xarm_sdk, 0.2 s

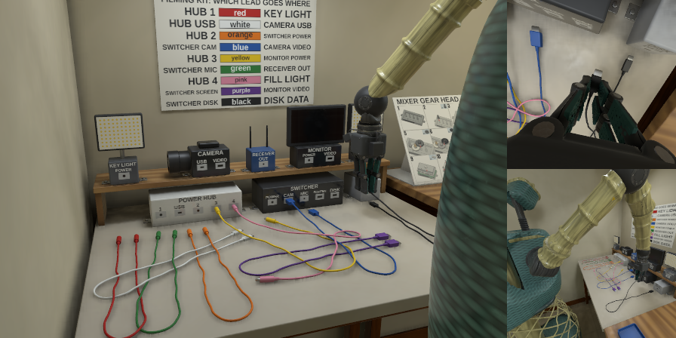R 636 -486 90, -1 -1 -100, -39 -92 1, 15. Base. Camera 21 451 431, 73 -63 -26, -65 -76 -1
arm.set_servo_cartesian([635.7, -485.6, 90.1, 179.5, 0.2, -23.1])
arm.set_gripper_position(113)
base.move(0.0, 0.0, 0.0)

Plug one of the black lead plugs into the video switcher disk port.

arm.set_servo_cartesian([659.2, -463.6, 64.7, 180.0, -0.1, -23.1])
arm.set_gripper_position(59)
base.move(0.2, 0.0, 0.0)
